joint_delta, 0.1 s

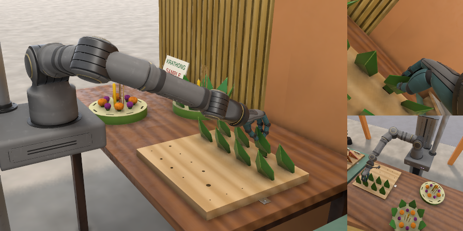R joints 86 74 61 87 -2 7 -73, 554 -309 71, 41 0 -91, 91 0 41, 5, tips 13 29 104, 17 47 106, 3 47 106. Torso joints 557. Base. Camera -148 -1013 507, 48 80 -36, 86 -51 0

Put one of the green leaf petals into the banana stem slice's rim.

R517406517532555554507495t500506498i500495498m500497499 T501 B500500500
